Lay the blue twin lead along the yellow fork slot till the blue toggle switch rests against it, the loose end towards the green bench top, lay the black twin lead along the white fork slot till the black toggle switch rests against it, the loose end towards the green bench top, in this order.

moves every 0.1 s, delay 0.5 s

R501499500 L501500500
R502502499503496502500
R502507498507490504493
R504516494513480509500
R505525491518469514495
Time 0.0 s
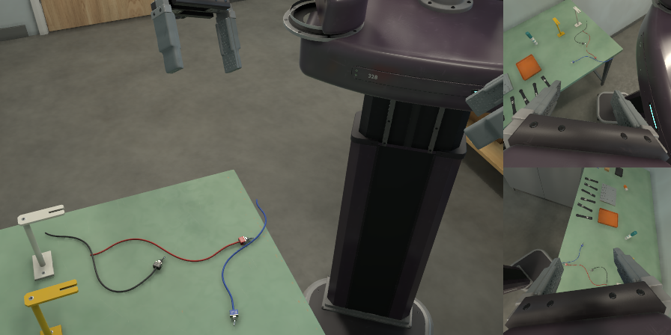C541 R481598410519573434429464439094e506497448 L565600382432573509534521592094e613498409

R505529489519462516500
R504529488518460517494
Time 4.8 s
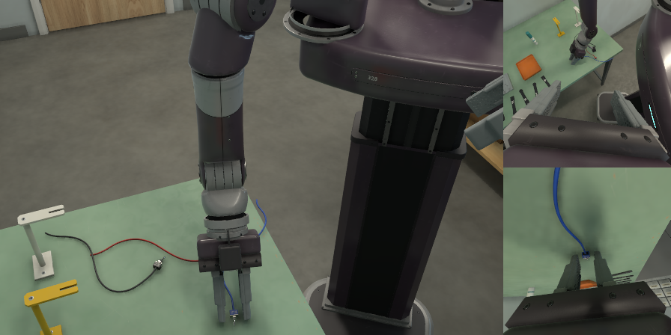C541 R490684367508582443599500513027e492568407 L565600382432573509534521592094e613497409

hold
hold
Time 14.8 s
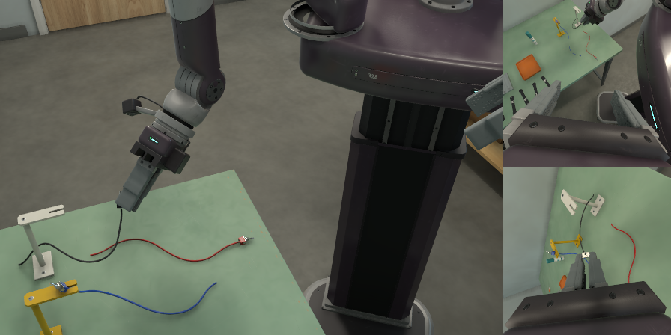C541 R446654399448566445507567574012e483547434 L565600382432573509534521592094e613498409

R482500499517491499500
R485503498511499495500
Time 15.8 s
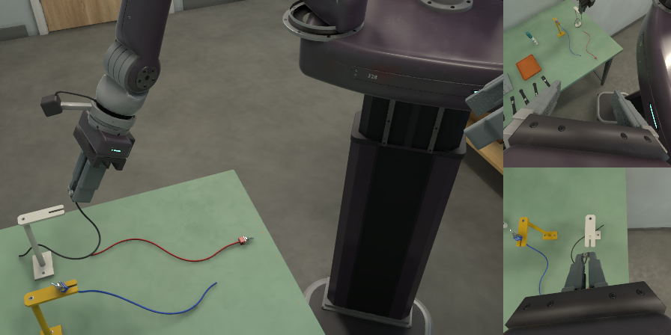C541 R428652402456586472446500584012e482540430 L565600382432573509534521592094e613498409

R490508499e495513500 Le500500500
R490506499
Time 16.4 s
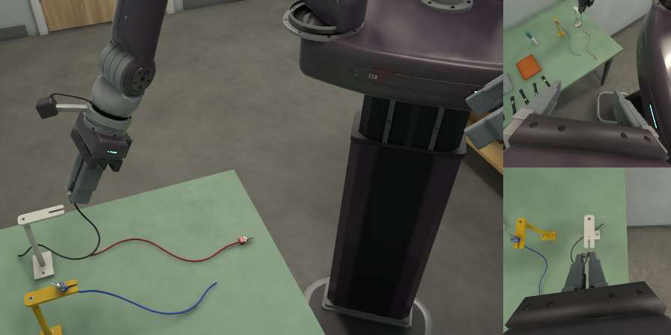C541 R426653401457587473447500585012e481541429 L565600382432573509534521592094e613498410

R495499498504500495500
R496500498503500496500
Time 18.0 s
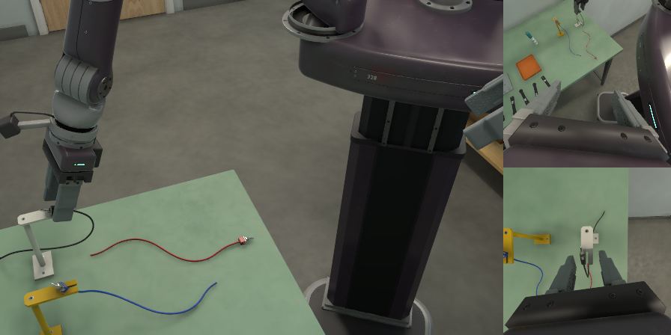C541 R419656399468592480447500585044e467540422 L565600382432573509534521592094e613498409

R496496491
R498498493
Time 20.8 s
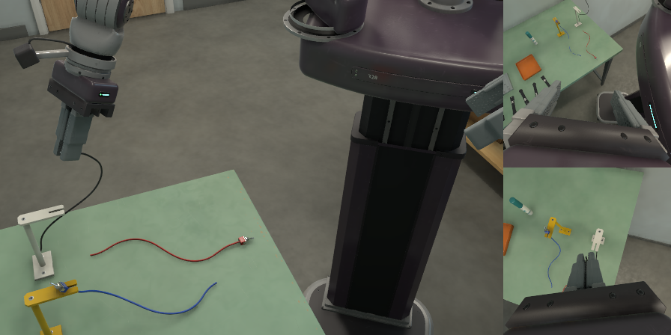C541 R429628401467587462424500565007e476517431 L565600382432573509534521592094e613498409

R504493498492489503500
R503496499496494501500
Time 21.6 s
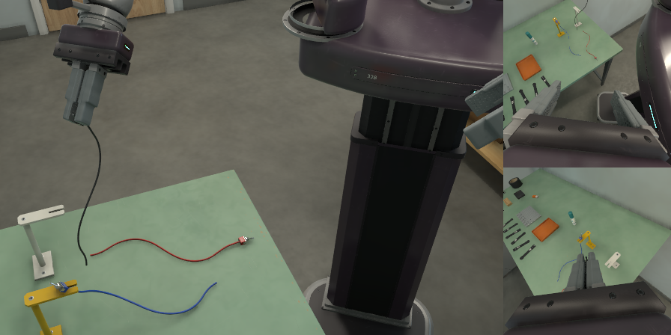C541 R435614401480566427404500527007e477513445 L565600382432573509534521592094e613498409

R501499499500500501500
hold
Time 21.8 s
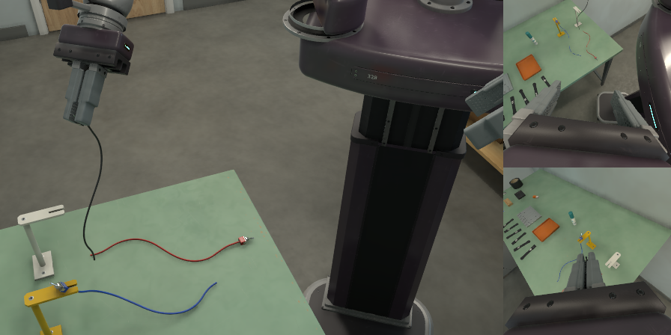C541 R435614401480566427404501527007e477514445 L565600382432573509534521592094e613498409

hold
hold
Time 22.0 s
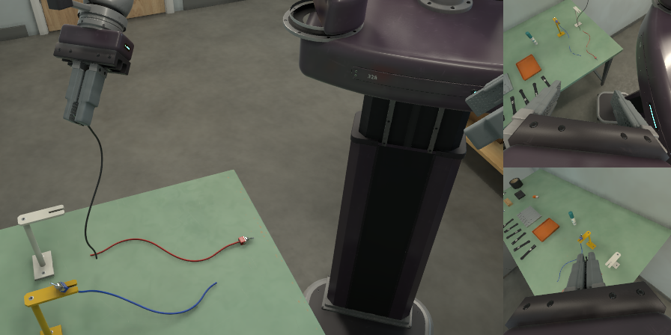C541 R435614401480566427404501527007e477514445 L565600382432573509534521592094e613498409

hold
hold
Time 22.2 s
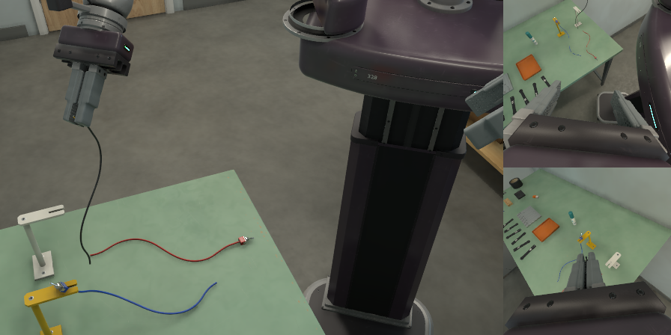C541 R435615401480566427404501527007e477514445 L565600382432573509534521592094e613498409

hold
hold
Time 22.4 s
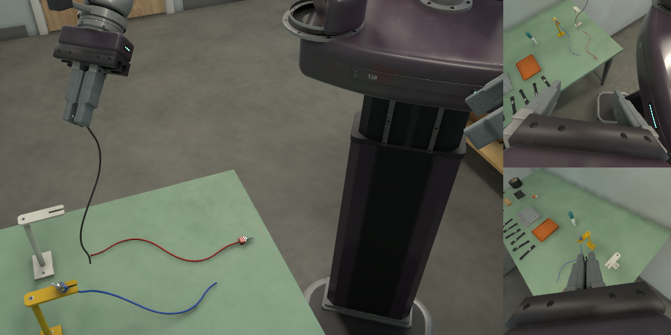C541 R435614400479565427404500527007e477514445 L565600382432573509534521592094e613498409

hold
R500499495498500500500
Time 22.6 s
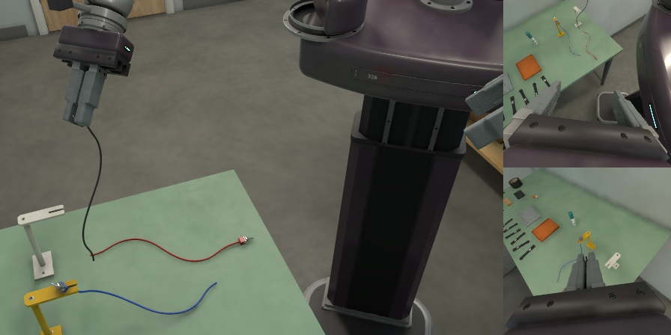C541 R435614400479565427404500527007e477514445 L565600382432573509534521592094e613498409

R498499488495499501500
R491499480492498502500
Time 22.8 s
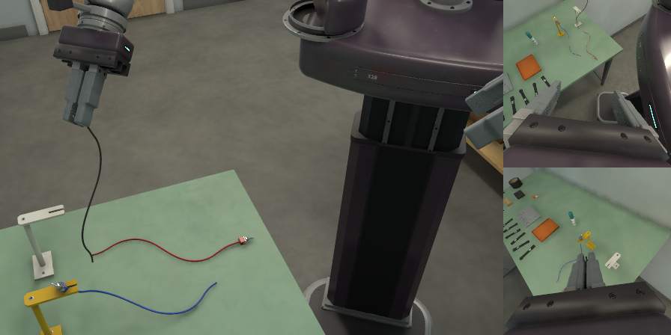C541 R435614400479565427404500527007e477514445 L565600382432573509534521592094e613498409

R483500474488497503500
R477501470484498505500
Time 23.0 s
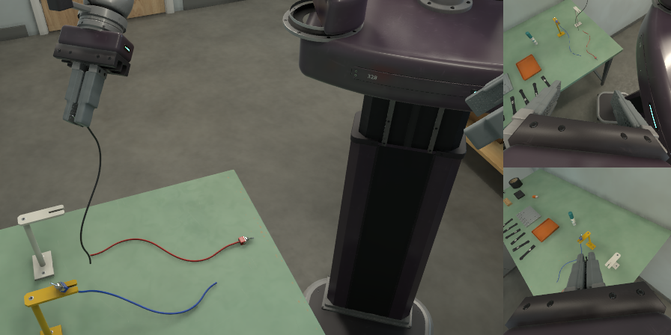C541 R435614400479565427404500527007e477514445 L565600382432573509534521592094e613498409

R474502470481500506500
R475504474480501505500
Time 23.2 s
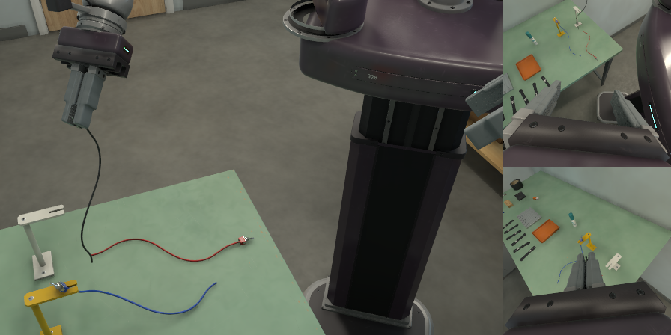C541 R435614399479564426404500527007e477514444 L565600382432573509534521592094e613498409

R479506480481500505500
R486510488484499505500
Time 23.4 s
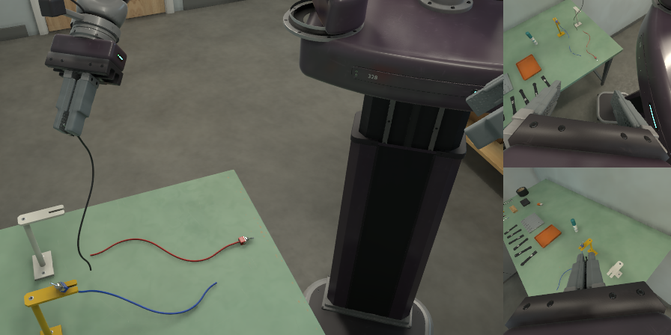C541 R432615394480559421403501525007e474517443 L565600382432573509534521592094e613498409

R494516495487497504500
R502524505492495502500
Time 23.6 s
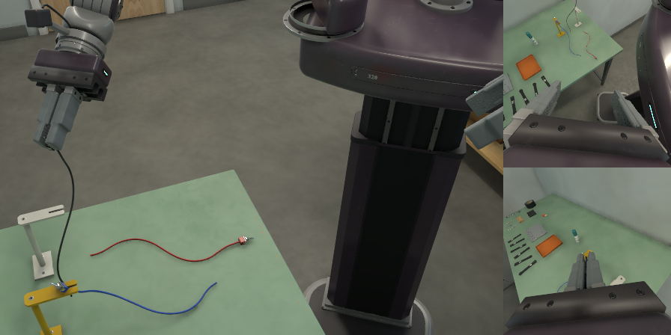C541 R426615387480548414403500523007e469523441 L565600382432573509534521592094e613498409

R507531513497493501500
R510532518500489500500
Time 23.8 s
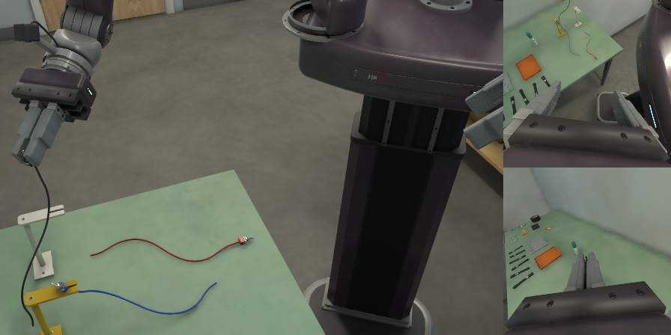C541 R421617381478534409403501523007e463531439 L565600382432573509534521592094e613498409

R511532520502485500500
R511530522503484500500
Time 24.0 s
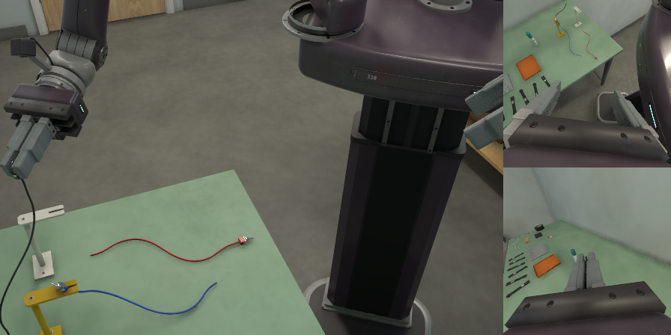C541 R418620379479523405402500522007e458540438 L565600382432573509534521592094e613498409

R511528522504484500500
R510524521503488500500
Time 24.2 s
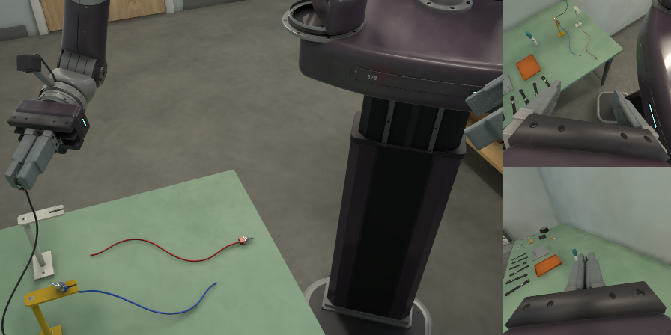C541 R419626381483519403401500517007e455549439 L565600382432573509534521592094e613498409

R508521520502492501500
R507517517502495501500
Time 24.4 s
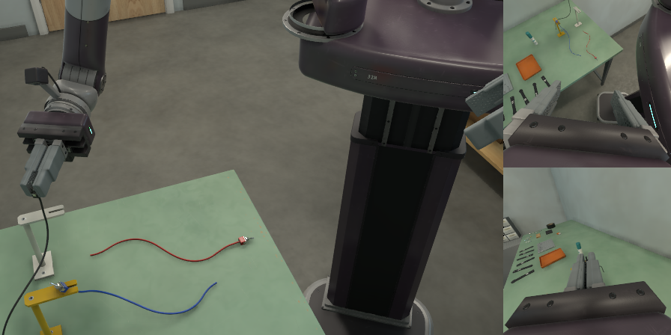C541 R421633385493519402400500508007e452556442 L565600382432573509534521592094e613498409

R506513514502497500500
R504508510
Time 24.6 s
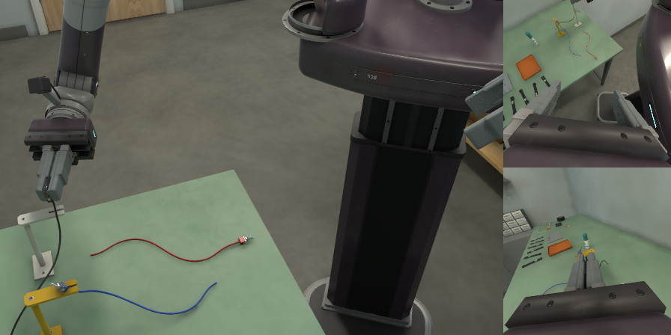C541 R423640389505521402400500495007e450564446 L565600382432573509534521592094e613498409

R502504505
R502502502
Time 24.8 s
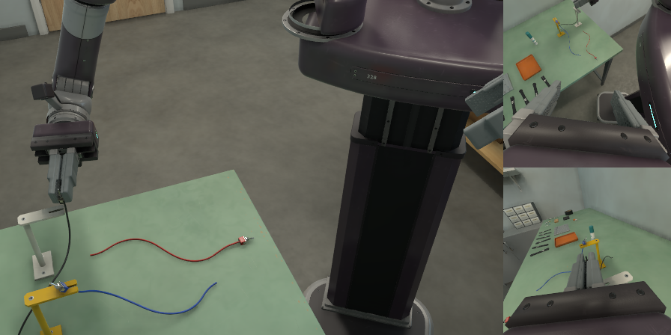C541 R425645394513522403401501487007e449569449 L565600382432573509534521592094e613498409

hold
hold
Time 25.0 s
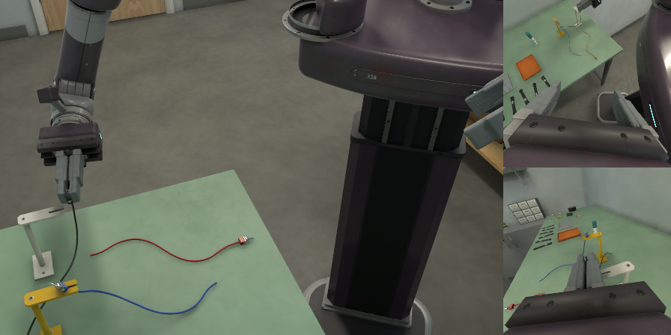C541 R426649398516524404401500483007e449573451 L565600382432573509534521592094e613498409

hold
R498499497
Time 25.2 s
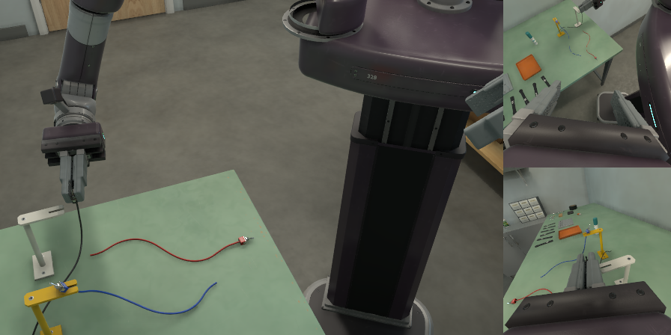C541 R427650399517524404401501483007e449575453 L565600382432573509534521592094e613498409

R495500494
R493500494
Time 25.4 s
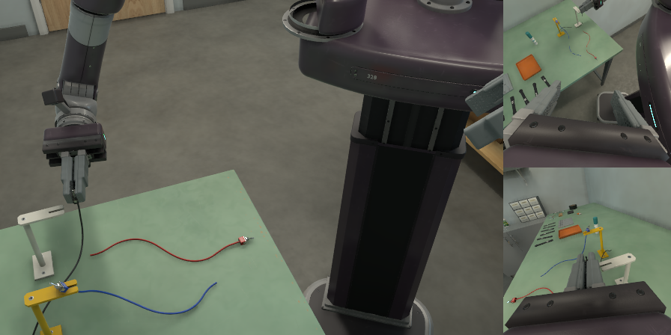C541 R427651400517524404401501483007e449576453 L565600382432573509534521592094e613498409

R492500495
R492500496
R493499497
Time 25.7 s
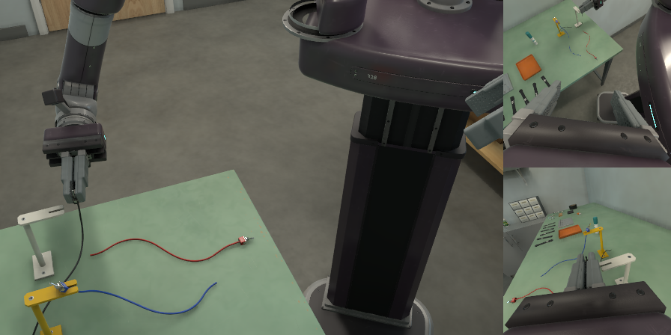C541 R427651400517524404401501483007e449576453 L565600382432573509534521592094e613498409

R493499498
R493500497
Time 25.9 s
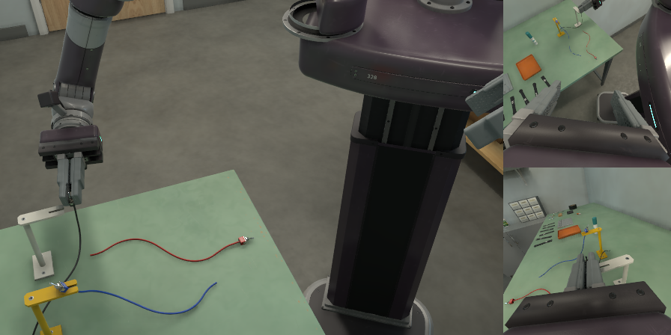C541 R425651398517524404402501483007e449577452 L565600382432573509534521592094e613498409

R494500497
R495500498
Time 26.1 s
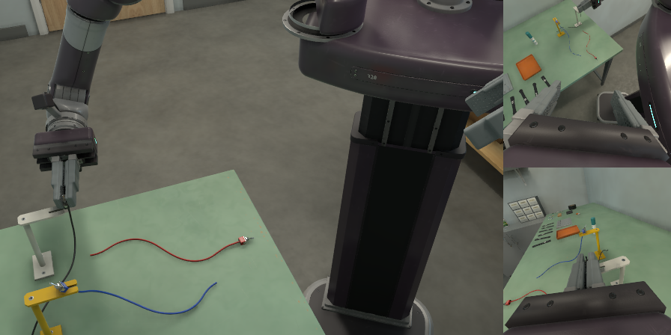C541 R423651397517524404402501483007e449578451 L565600382432573509534521592094e613498409

R497501498
R498501499
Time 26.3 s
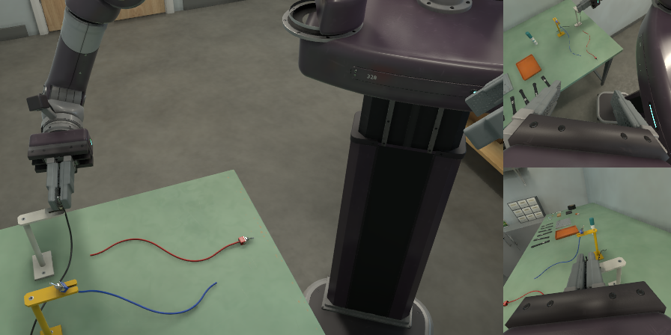C541 R421651397517524404402501483007e449579451 L565600382432573509534521592094e613498409

hold
hold
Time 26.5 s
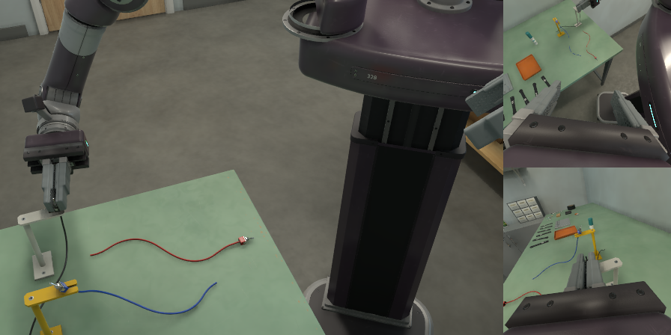C541 R420652396517524404402501483007e449580450 L565600382432573509534521592094e613498409

hold
R501499500499500500533
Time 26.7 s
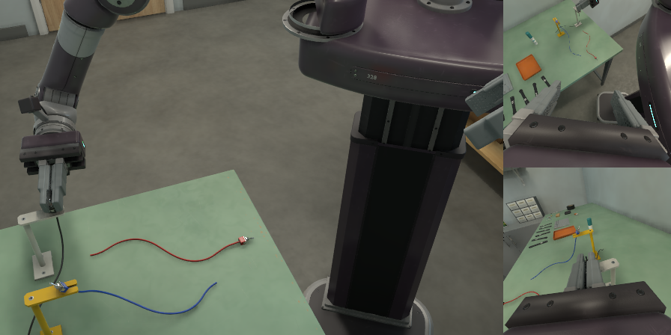C541 R418652396517524404402501483007e448581450 L565600382432573509534521592094e613498409

hold
hold
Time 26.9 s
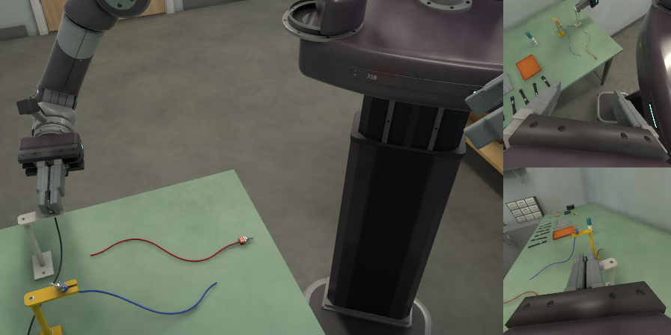C541 R418652395517524404401501483007e448582450 L565600382432573509534521592094e613498409

hold
hold
hold
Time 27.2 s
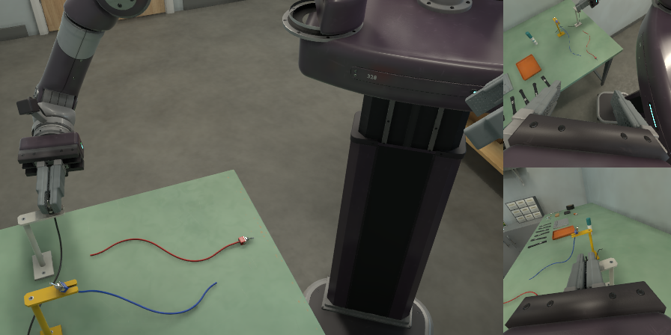C541 R418652395517524404401500483007e449582450 L565600382432573509534521592094e613498409

R501498505503500501504
R499497512506500501516
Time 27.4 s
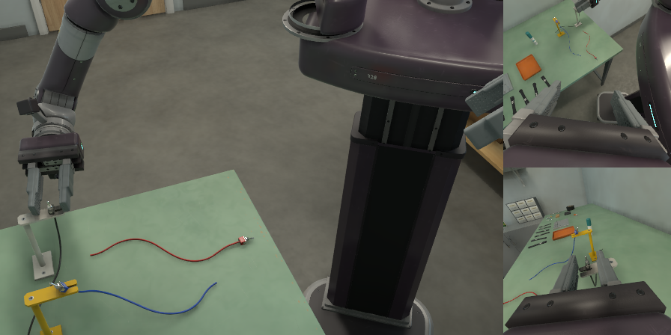C541 R418653395517523404401500483040e449583450 L565600382432573509534521592094e613498409

R497493523510500502500
R496489532513500503513
R495485535515499503500
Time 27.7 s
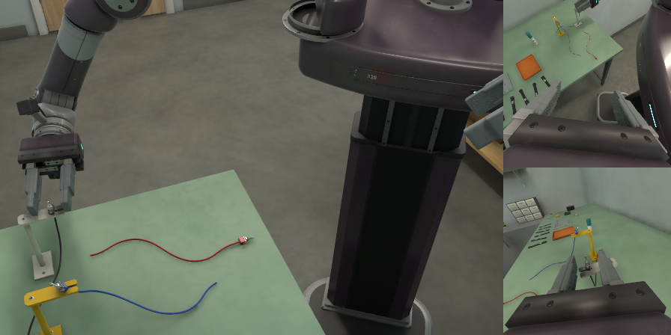C541 R418653395517523404401500483040e449583450 L565600382432573509534521592094e613498409

R495483533516499502500
R496484527514500502500
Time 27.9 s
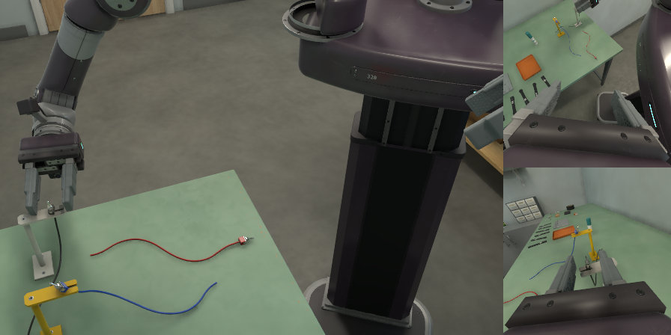C541 R418652396517525405401500483044e448582450 L565600382432573509534521592094e613498409

R498487520511500502500
R499490514508499501500
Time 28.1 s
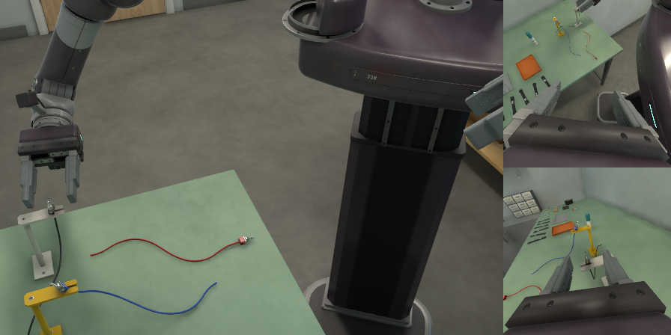C541 R417651401516532407401500483056e448577452 L565600382432573509534521592094e613498409

R500493508505499501500
R500497504
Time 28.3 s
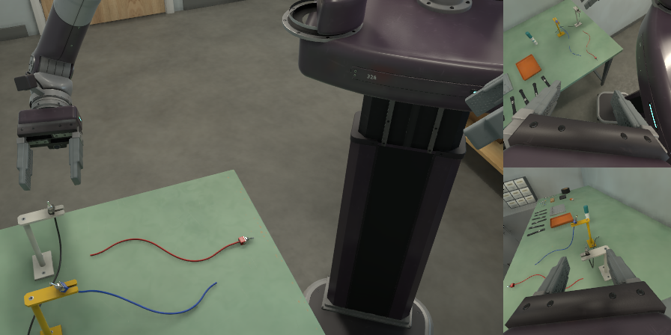C541 R415649408515542411401500483069e448569456 L565600382432573509534521592094e613498409

hold
hold
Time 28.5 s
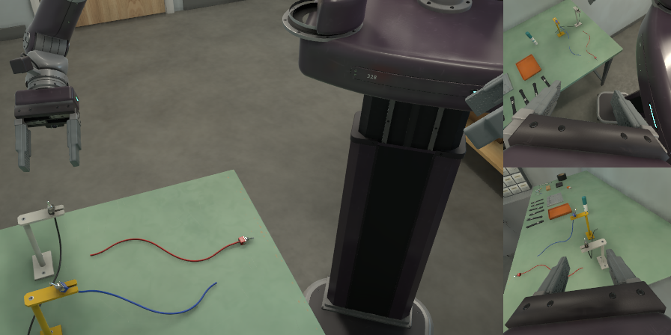C541 R414645414514551415401500483069e449562458 L565600382432573509534521592094e613498409

hold
hold
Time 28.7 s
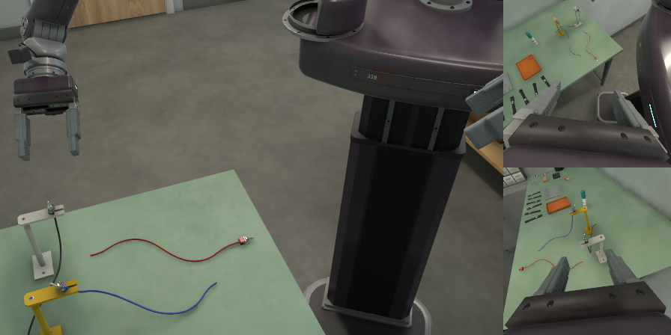C541 R414643418514557419401500483069e450558458 L565600382432573509534521592094e613498409

hold
hold
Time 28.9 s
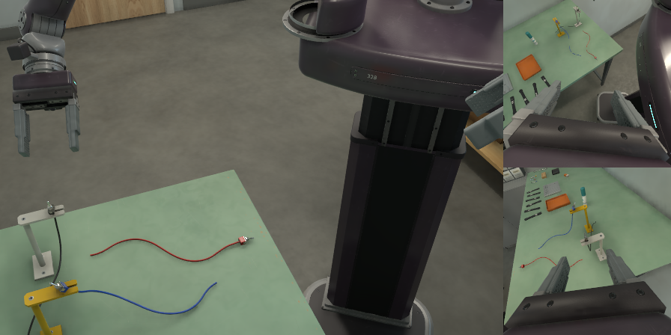C541 R414643419514558420402500483069e450556459 L565600382432573509534521592094e613498409

hold
hold
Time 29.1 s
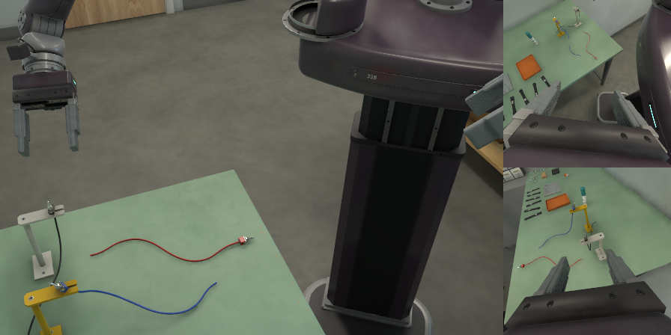C541 R413643419514558420402500483069e450557459 L565600382432573509534521592094e613498409

hold
hold
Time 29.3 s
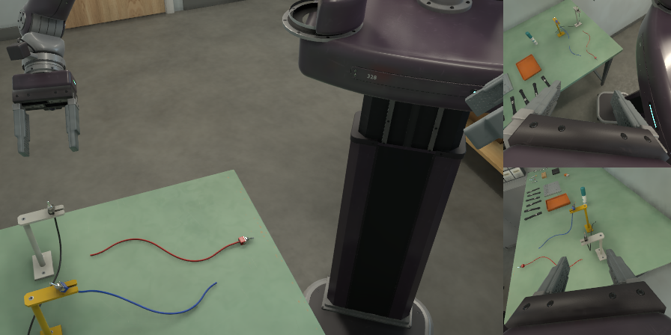C541 R413643419514558420402500483069e450556459 L565600382432573509534521592094e613498409

hold
hold
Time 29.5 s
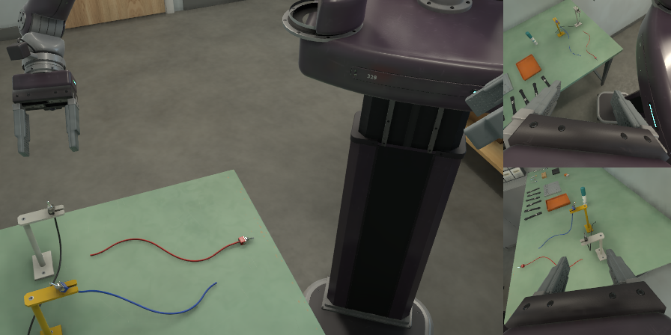C541 R413643419514558420402500483069e450556459 L565600382432573509534521592094e613498409

hold
hold
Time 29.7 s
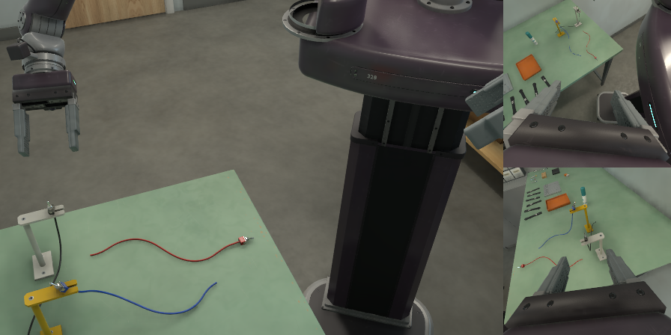C541 R413643419514558420402500483069e450557459 L565600382432573509534521592094e613498409

done
